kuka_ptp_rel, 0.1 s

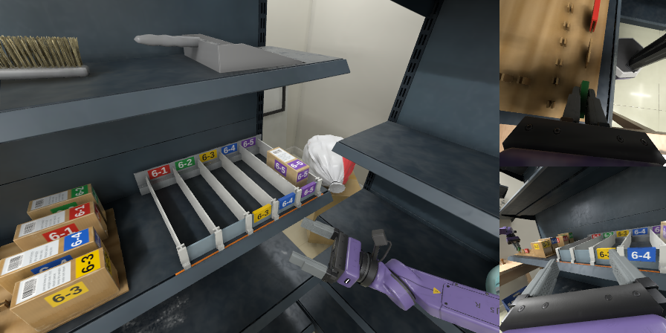R joints 89 76 65 122 55 -40 38, 472 -118 967, 40 90 15, 91 -41 1, 94. L joints 70 125 100 65 84 128 -160, 141 714 956, 27 -42 -87, -84 -53 0, 15. Torso joints 666. Base. Head 0 34. Camera 138 1 1400, 82 0 -57, 0 -100 0

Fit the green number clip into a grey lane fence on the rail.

R: GRIP(94.0)
L: PTP_REL {A1 0.59, A2 0.85, A3 0.86, A4 3.05, A5 0.09, A6 0.09, A7 2.16}
L: GRIP(10.2)
